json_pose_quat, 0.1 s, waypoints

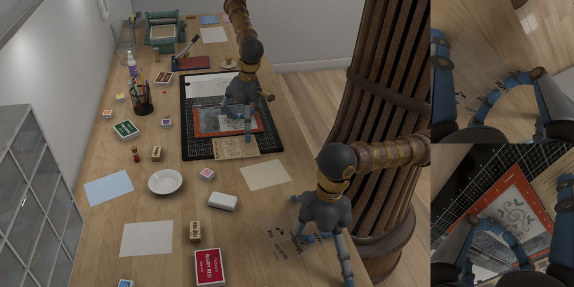R 411 -290 16, 11 -10 -99, 90 -41 14, 6, tips 0 -11 164, 138 0 164, 0 14 164, -138 0 165. L 565 262 1, 0 0 -100, -95 30 0, 19, tips 0 19 162, 140 0 163, 0 -19 163, -145 0 158. Base. Camera 1074 587 809, -41 -65 -64, -83 56 -5
{"right": {"position": [0.411, -0.290, 0.016], "rotation": [0.073, 0.839, 0.540, 0.017], "gripper": 0.006, "thumb": [0.000, -0.011, 0.164], "index": [0.138, 0.000, 0.164], "middle": [0.000, 0.014, 0.164], "ring": [-0.138, 0.000, 0.165]}, "left": {"position": [0.565, 0.262, 0.001], "rotation": [0.001, -0.592, 0.806, -0.001], "gripper": 0.019, "thumb": [0.000, 0.019, 0.162], "index": [0.140, 0.000, 0.163], "middle": [0.000, -0.019, 0.163], "ring": [-0.145, 0.000, 0.158]}, "base": [0.000, 0.000, 0.000]}

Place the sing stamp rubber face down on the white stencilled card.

{"right": {"position": [0.411, -0.291, 0.016], "gripper": 0.000, "thumb": [0.000, -0.010, 0.162], "index": [0.139, 0.000, 0.163], "middle": [0.000, 0.011, 0.162], "ring": [-0.142, 0.000, 0.161]}, "left": {"rotation": [0.001, -0.595, 0.804, -0.001], "gripper": 0.013, "thumb": [0.000, 0.015, 0.162], "index": [0.146, 0.000, 0.157], "middle": [0.000, -0.014, 0.163], "ring": [-0.146, 0.000, 0.157]}}
